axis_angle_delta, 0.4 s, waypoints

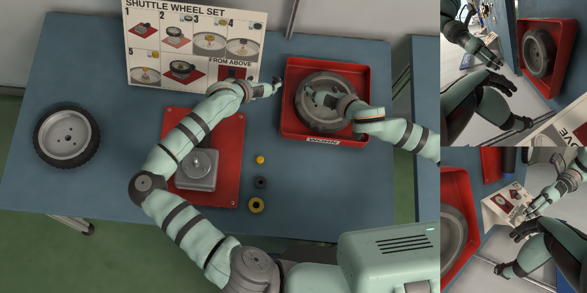R 610 62 186, 79 -3 -61, 4 100 0, 52, tips 13 7 104, 20 72 105, 5 72 105. L 620 231 184, 79 -3 -62, 4 100 0, 52, tips 13 -7 104, 18 -72 105, 4 -71 105. Base. Camera 19 286 1324, 32 4 -95, 10 -99 0

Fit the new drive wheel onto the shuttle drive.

right position: 0.0 -0.2 0.0; gripper: 5.3; thumb: 0.0 0.0 0.0; index: 0.0 0.0 0.0; middle: 0.0 0.0 0.0
left position: 0.0 0.0 0.0; rotation: 1.00 0.10 0.01 0.1; gripper: 5.2; thumb: 0.0 0.0 0.0; index: 0.0 0.0 0.0; middle: 0.0 0.0 0.0
base: -0.5 3.4 0.6
